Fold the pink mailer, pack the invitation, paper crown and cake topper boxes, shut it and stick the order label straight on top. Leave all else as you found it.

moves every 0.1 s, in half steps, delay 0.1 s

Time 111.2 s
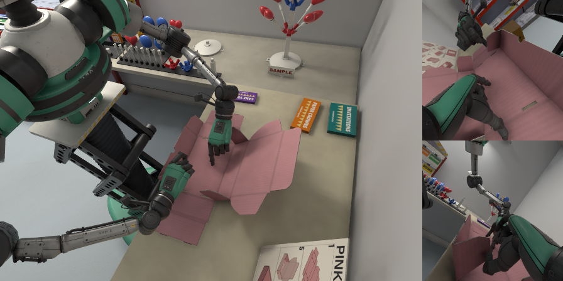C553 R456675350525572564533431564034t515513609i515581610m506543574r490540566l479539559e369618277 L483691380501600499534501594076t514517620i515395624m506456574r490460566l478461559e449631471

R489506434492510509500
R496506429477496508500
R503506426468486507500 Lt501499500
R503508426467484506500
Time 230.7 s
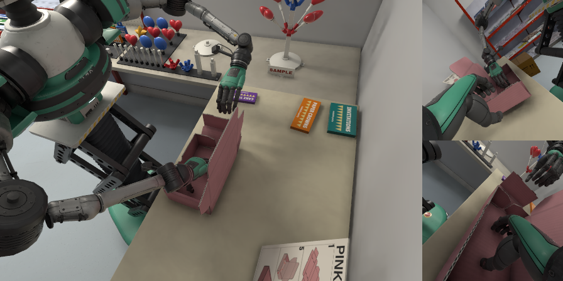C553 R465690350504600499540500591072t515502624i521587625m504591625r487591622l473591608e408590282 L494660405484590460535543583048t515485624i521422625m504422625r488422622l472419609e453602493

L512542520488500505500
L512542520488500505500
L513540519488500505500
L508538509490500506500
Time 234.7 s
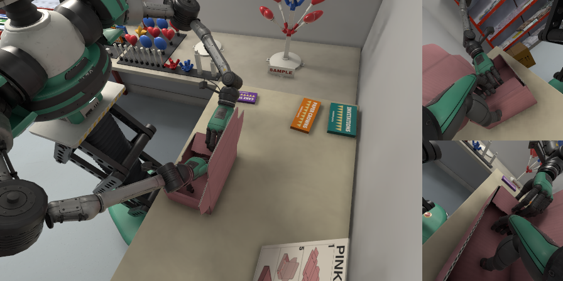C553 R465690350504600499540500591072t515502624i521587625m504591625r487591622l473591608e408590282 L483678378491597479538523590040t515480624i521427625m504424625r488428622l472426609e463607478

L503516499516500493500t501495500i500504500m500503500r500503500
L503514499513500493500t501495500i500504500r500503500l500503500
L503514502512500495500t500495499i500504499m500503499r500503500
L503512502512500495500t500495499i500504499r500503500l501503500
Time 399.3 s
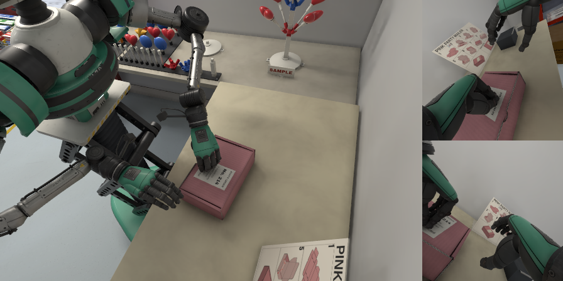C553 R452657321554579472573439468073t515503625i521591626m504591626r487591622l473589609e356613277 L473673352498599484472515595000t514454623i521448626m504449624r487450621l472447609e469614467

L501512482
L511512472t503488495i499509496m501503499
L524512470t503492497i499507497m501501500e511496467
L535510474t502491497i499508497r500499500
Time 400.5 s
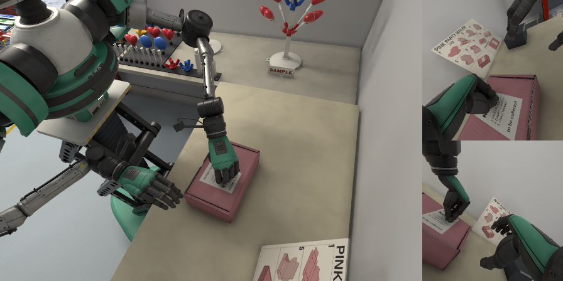C553 R452657321554579472573439468073t515503625i521591626m504591626r487591622l473589609e356613277 L488673340497599485472514595000t514452623i521447626m504450623r488451621l472447609e474611452

L532510513
L529510526
L526510535
L520510534
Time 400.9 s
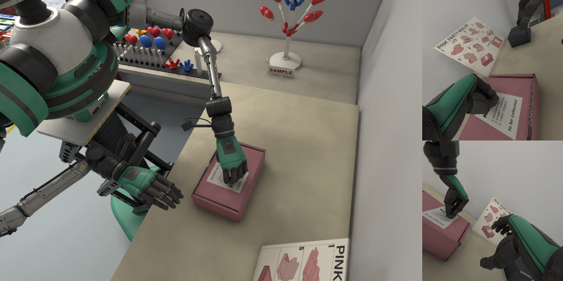C553 R452657321554579472573439468073t515503625i521591626m504591626r487591622l473589609e356613277 L493673342498599485473514595000t514452623i521447626m503450624r488451621l472447609e474610455

hold
hold
L503510506502498501500
hold
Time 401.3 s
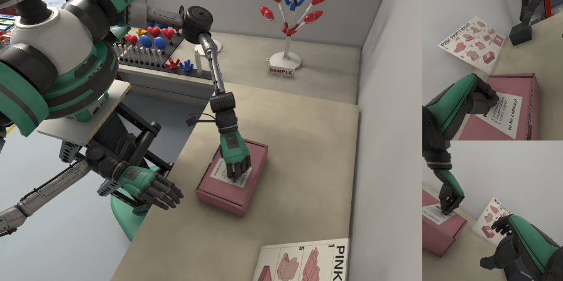C553 R452657321554579472573439468073t515503625i521591626m504591626r487591622l473589609e356613277 L495673345498599485473514595000t514452623i521447626m503450624r488451621l472447609e474610456

hold
L517494503502498501500
L531478499502494501500e508482493
L550474493500490500500i499512496e511480485
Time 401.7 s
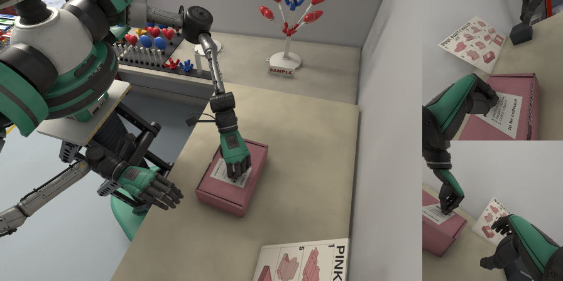C553 R452657321554579472573439468073t515503625i521591626m504591626r487591622l473589609e356613277 L497672345498599485471513595000t514452623i521447626m503449624r488451621l472447609e474608456

R500500500 L556484490500488500500
L541504493500490500500t503488495
L518514496t502491496i498509496m501503499r499500500
L503522499t502491497
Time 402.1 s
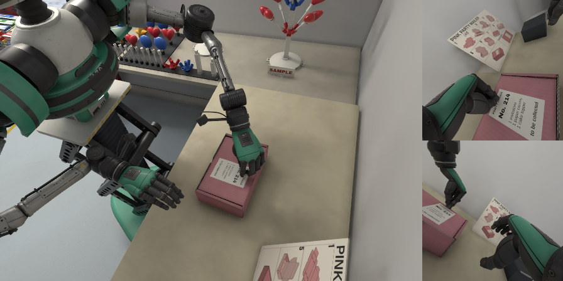C553 R452657321554579472573439468073t515503625i521591626m504591626r487591622l473589609e356613277 L506670344499599485465513593000t514452623i522448626m503449624r488451621l472447609e475607453

L503520499
L500516500t502494498i499508497m500502499l500502501
Lt501500500i500504499m500499501r500498500l500500501
L490512506t502495498i499507498m500501500r500499500
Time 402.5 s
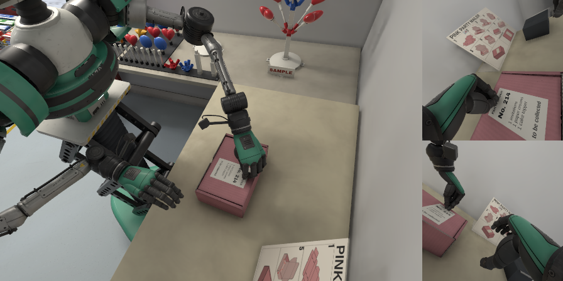C553 R452657321554579472573439468073t515503625i521591626m504591626r487591622l473589609e356613277 L506672343499599485465514592000t514453623i522447626m504450624r487451621l472448609e475608452

L481510510t503489495i498511496m501503499
L473510512t503486494i498513495r500501500l500501500
L471510516l500504499
L471510516m500504499
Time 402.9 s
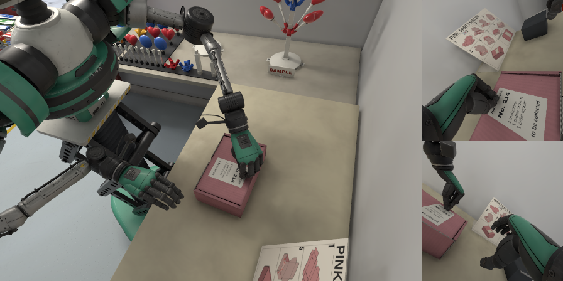C553 R452657321554579472573439468073t515503625i521591626m504591626r487591622l473589609e356613277 L503672345500599485465514592000t514452623i522448626m504449624r487450621l472448610e474609455

L471510516r500501500
L472510514
L473508515
L482494520r500501500
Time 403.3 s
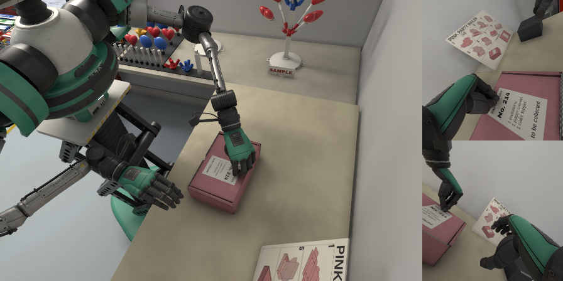C553 R452657321554579472573439468073t515503625i521591626m504591626r487591622l473589609e356613277 L498672347500599484465515592000t514452623i523448626m504449624r487451621l472451609e473610459

L494478527
L503462527t501497499i498506498m500501500r500498500l500496500
L505458524t501502500i499503499m500499500e504472525
L503472515t500502500i499503499
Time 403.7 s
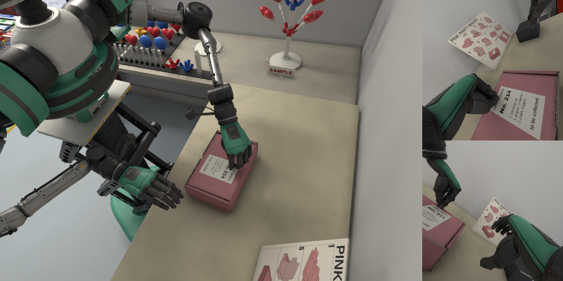C553 R452657321554579472573439468073t515503625i521591626m504591626r487591622l473589609e356613277 L497667352499599485464514592000t514453623i522447626m504449625r487451621l472449609e473606464

hold
Lt500499499
hold
hold
L478518465500502500500
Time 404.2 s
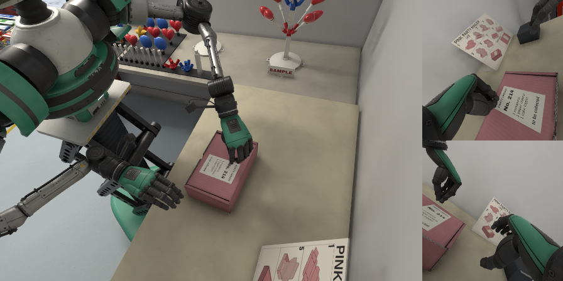C553 R452657321554579472573439468073t515503625i521591626m504591626r487591622l473589609e356613277 L498665353499599485464514592000t514455623i522448626m504449625r487450621l472447609e474605465

L460534436500504500500
L462544444
L488540477i500502499
L498526499
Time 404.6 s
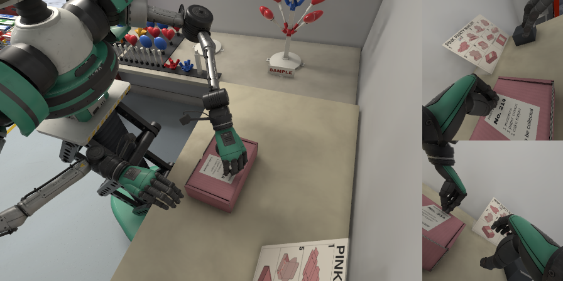C553 R452657321554579472573439468073t515503625i521591626m504591626r487591622l473589609e356613277 L492672344499599485466513593000t514455623i522448626m504449625r487450621l472447609e473611456

L500508504t500499499
L500494504t501494498i499506498m500501501
L504482509t502487495i498509496m500503499r500501500
L520480539t502486495i498510496m500504498
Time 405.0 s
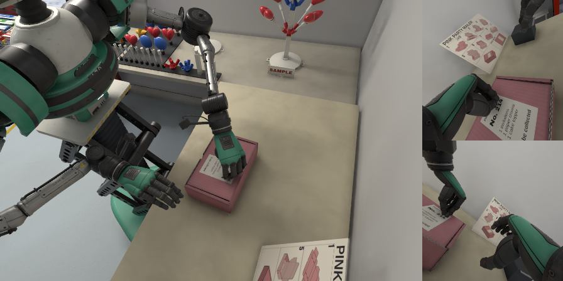C553 R452657321554579472573439468073t515503625i521591626m504591626r487591622l473589609e356613277 L492672344499599485466514593000t514454622i523448626m504449625r487450621l472447609e473610457

L533490567e498476556
L527512559e496484544
L510528526t503488495i498510496
L501524503i498511496
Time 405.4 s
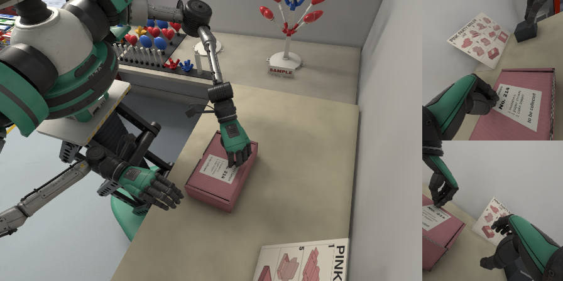C553 R452657321554579472573439468073t515503625i521591626m504591626r487591622l473589609e356613277 L497671354499599485466514593000t514452622i523448626m503449625r487451621l472447609e473608465

L499508497t502496499i498506498m501501500
L500494500t501501500i499503499m500499501r500499500
L494480503t501501500i499502499
L468478516t501494498i499506498m500501500
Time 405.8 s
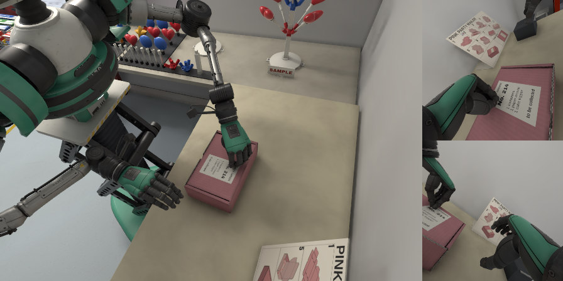C553 R452657321554579472573439468073t515503625i521591626m504591626r487591622l473589609e356613277 L497672354499599485466514593000t514454623i522448626m503449625r487450621l472447609e473607465

L443490528t502487495i499510496m501504499r500501500
L451514523t503486495i498511496
L477528508m501504498
L497526501
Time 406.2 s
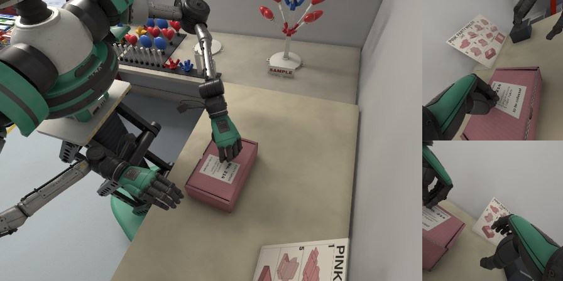C553 R452657321554579472573439468073t515503625i521591626m504591626r487591622l473589609e356613277 L489671358499599485466514593000t514452622i522448626m504449626r487451621l472447609e470609470

L501510498t503491497i498509496
L499494502t502493497i499508497m500502500
L494480506t501501500i500504499m500499501r500499500
L468478516t501502499i500503499m500499500
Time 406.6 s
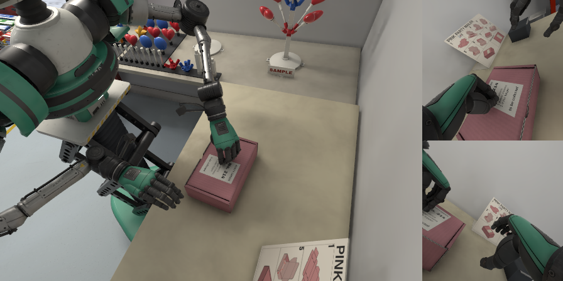C553 R452657321554579472573439468073t515503625i521591626m504591626r487591622l473589609e356613277 L488672358499599485466514593000t514452623i522447626m504449625r487451621l472447609e470609471

L443490528t501502500
L451514523t500501500i500502499e486506524
L479528509
L497526501t501498499
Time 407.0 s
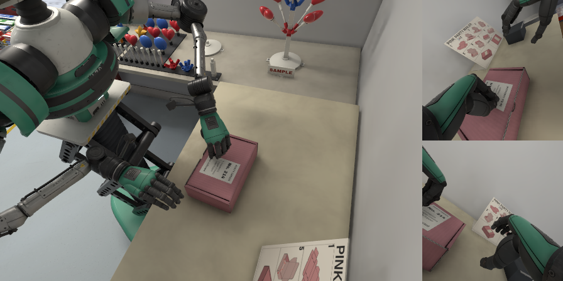C553 R452657321554579472573439468073t515503625i521591626m504591626r487591622l473589609e356613277 L480671362499599485466514593000t513456623i522450625m504448625r487450621l472447609e468610475

L501510498t501498499
L502492501t502492497i499503499m500502500
L502478501t503486495i499506497m500504499r500501500
L500476500t503485494i499507497
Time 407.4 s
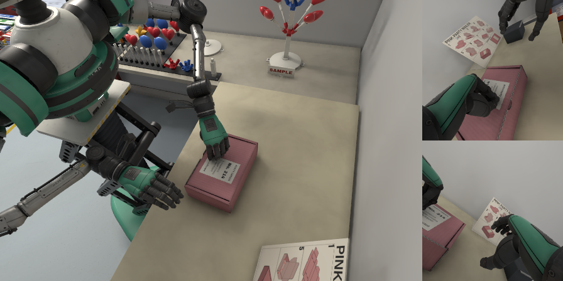C553 R452657321554579472573439468073t515503625i521591626m504591626r487591622l473589609e356613277 L480672362499599485466514593000t513456622i522451625m504448625r487450621l472447609e468609475

Lt503485495
Li498506497
Lt504488496i498504498m501504498
Lt504494499i498502499m501503499r500499500
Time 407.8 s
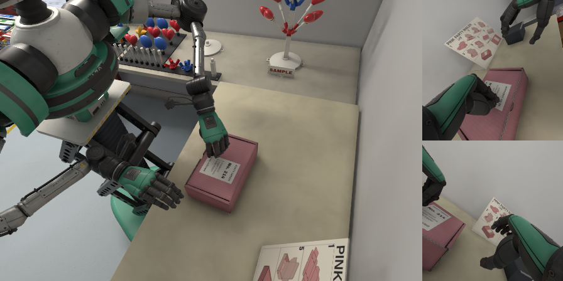C553 R452657321554579472573439468073t515503625i521591626m504591626r487591622l473589609e356613277 L480669362499599485466514593000t512455623i521452625m503448626r487451621l472447609e468609476

Lt504495499i499502499
Lt503498499i500499500m501502499
Lt503502500i501498501m500501500r500499500
Lt502501500i501498501
Lm500501499
hold
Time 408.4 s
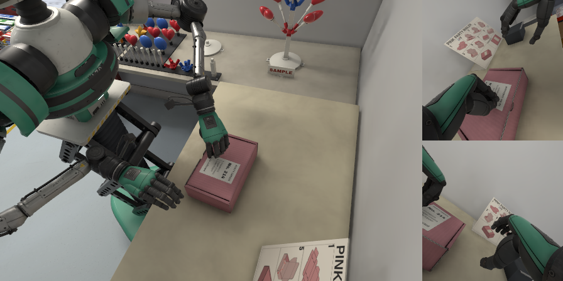C553 R452657321554579472573439468073t515503625i521591626m504591626r487591622l473589609e356613277 L480669362499599485466514593000t513456623i522449626m504448626r487449621l472447609e468609476

Lt501500500
hold
Lt501499500
Lm500502500
hold
Lt501500500
Lt501501500r500499500
hold
hold
Lt501500500
hold
Lt501499500
Lm501501499
hold
Lt501500500r500499500
Lm500502499
Lt501499500
hold
hold
Lt501500500
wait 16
Lt501499500
hold
hold
hold
Lr500499500
hold
R499498493t500493500i500507500m500507500r500507500l500507498 L503488506t501504501i500498501m500498501r500496502l499497501
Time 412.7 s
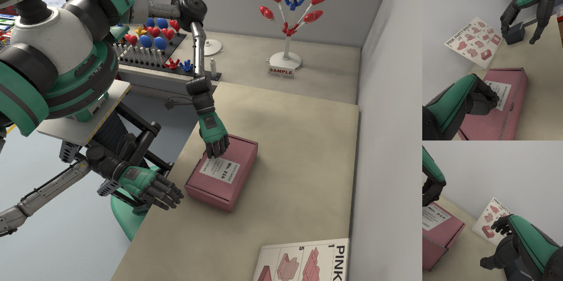C553 R452657321554579472573439468073t515503625i521591626m504591626r487591622l473589609e356613277 L480669362499599485466514593000t513456623i523449626m504448626r487447621l472447609e468609476

R502496476t500488499i500509500m500513500r500513500l499512495 L507464516t500523504i502480504m499482504r499484505l496484503
R504492461t501487498i500513498m500514500r500514500l500510496 L516448529500498500500t499546502i502457502m499461503r499462503l497464500
R506490453l499509495 L523450545501494503500t501551498i501453499m500452499r501458500l499459495
R506490453 L529460558501490503500t502536495i499467496r501469498l503467492
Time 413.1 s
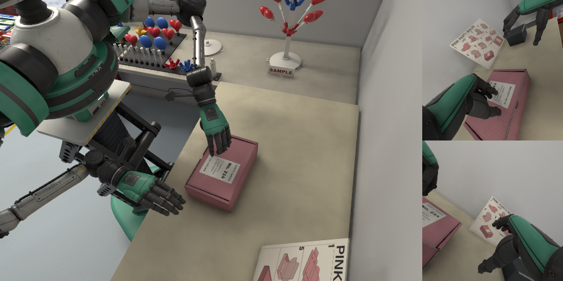C553 R453656314554580472573439468096t515490623i521604625m504605626r487606622l473600605e355606275 L483661368499599485464514592068t513495627i524413629m503412630r487413626l468414610e467604481

R505492455 L532468569501488503500i497481495m501481496r501484497
R505492455t500499500i500501500 L536476575501486503500r500490497l502492496
R505490455 L539476577503486504500l501496498
R506490453 L539476577503486504500
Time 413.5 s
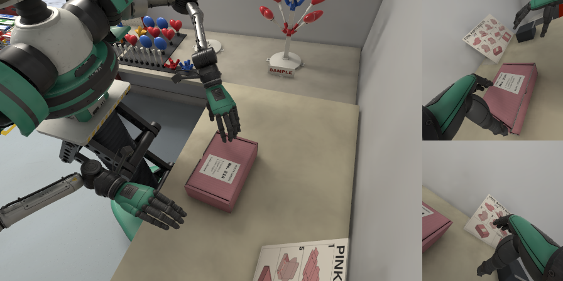C553 R454655305554580472573439468096t515488623i521606624m504606626r487607622l473601604e353597272 L490656382498599485456512589096t515513623i521398625m504394626r487394622l472397603e461597493

R504492452 L539476577503486504500
R504494461 L539478577501484503500
R500496479 L539478577500484504500
L537478576500486504500
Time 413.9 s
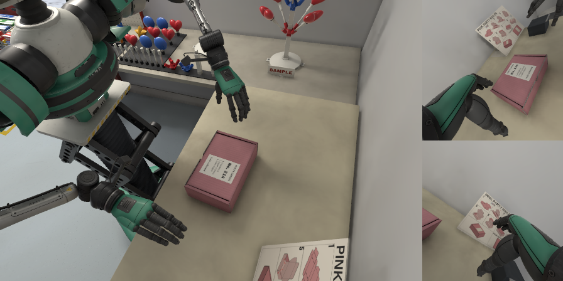C553 R455654297554580472573439467096t515488623i521606624m504606626r487607622l473601604e352590271 L498651398497599486446511584096t515513622i521398625m504394626r487393621l472396603e453591502

L539476577503486504500
L531482563503488504500
L517490535
L506496510500498500500
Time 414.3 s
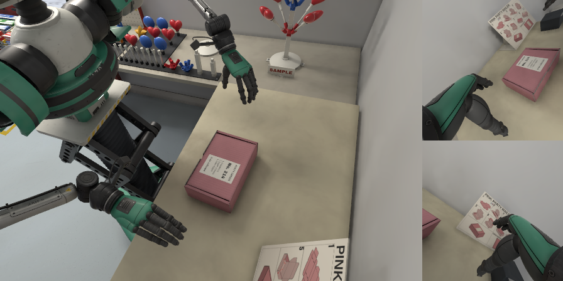C553 R455654297554579472573439467096t515488623i521606624m504606626r487607622l473601604e352590271 L503648410496599486440509579096t515513622i521398625m504394626r487393621l472396603e447587507

hold
hold
hold
hold
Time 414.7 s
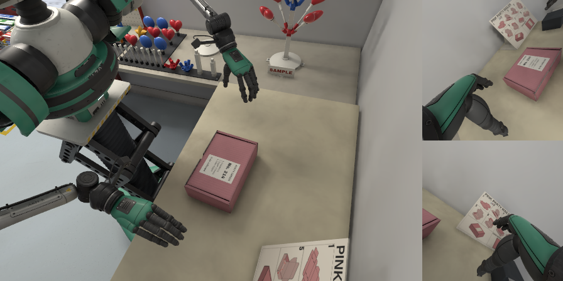C553 R455654297554580472573439467096t515488623i521606624m504606626r487607622l473601604e352590271 L504648410496599486440509579096t515513622i521398625m504394626r487393621l472396603e447587507

hold
hold
hold
hold
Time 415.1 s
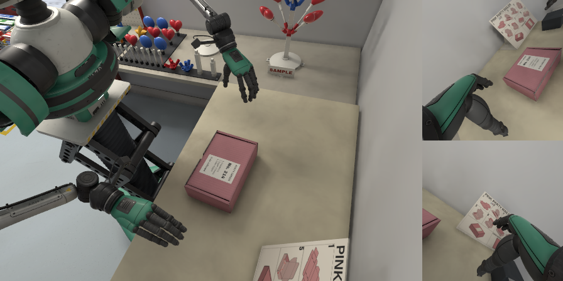C553 R455654297554580472573439467096t515488623i521606624m504606626r487607622l473601604e352590271 L504648410496599486440509579096t515513622i521398625m504394626r487393621l472396603e447587507

hold
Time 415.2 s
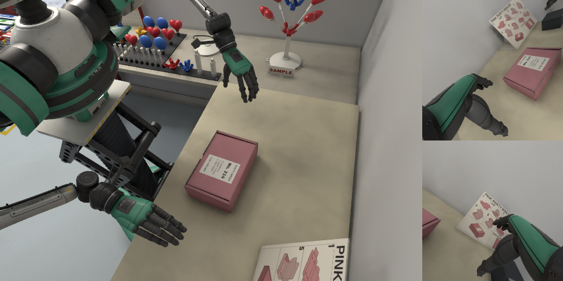C553 R455654297554580472573439467096t515488623i521606624m504606626r487607622l473601604e352590271 L504648410496599486440509579096t515513622i521397625m504394626r487393621l472396603e447587507

hold
hold
hold
hold
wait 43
done
